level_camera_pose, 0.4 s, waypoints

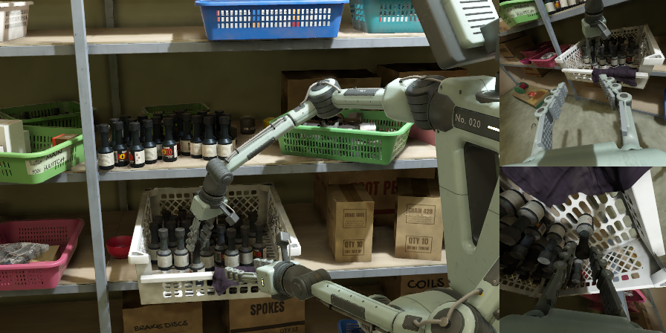R -157 680 1632, -29 91 30, -72 0 -70, 27. L -19 613 1313, -53 24 81, 84 0 55, 66. Camera 808, 0 27 96, 100 2 0
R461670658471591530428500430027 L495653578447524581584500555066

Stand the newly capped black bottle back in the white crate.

R461670658470591530428500431052 L495653578447524581584500555065
